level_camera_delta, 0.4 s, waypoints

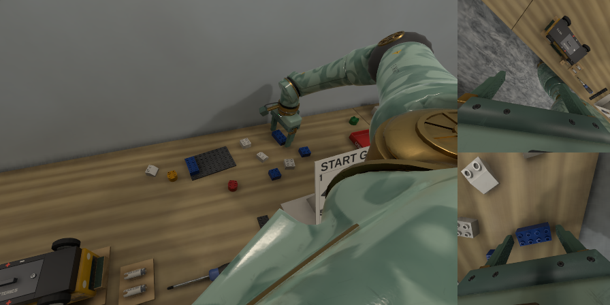R 196 580 569, 0 100 0, -43 1 90, 86. L -488 173 -118, 0 100 0, 71 0 71, 110. Base. Head -45 50. Camera 600, 0 77 64, 100 0 0

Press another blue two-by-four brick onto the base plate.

R501500500500501501460 L500500500500500500500 B500500500
